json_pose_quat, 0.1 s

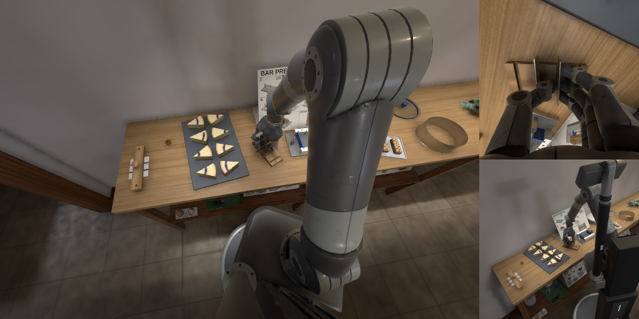R 481 219 45, 4 5 -100, 59 80 7, 0, tips 0 -13 176, 30 10 178, 0 10 178, -30 10 178. Base. Camera 1 179 754, 44 16 -88, 34 -94 0
{"arm": {"position": [0.481, 0.219, 0.045], "rotation": [0.010, 0.314, 0.949, 0.032], "gripper": 0.000, "thumb": [0.000, -0.013, 0.176], "index": [0.030, 0.010, 0.178], "middle": [0.000, 0.010, 0.178], "ring": [-0.030, 0.010, 0.178]}, "base": [0.000, 0.000, 0.000]}

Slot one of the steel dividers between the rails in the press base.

{"arm": {"position": [0.481, 0.219, 0.047], "thumb": [0.000, -0.010, 0.175], "index": [0.030, 0.010, 0.177], "middle": [0.000, 0.009, 0.178], "ring": [-0.030, 0.010, 0.177]}}
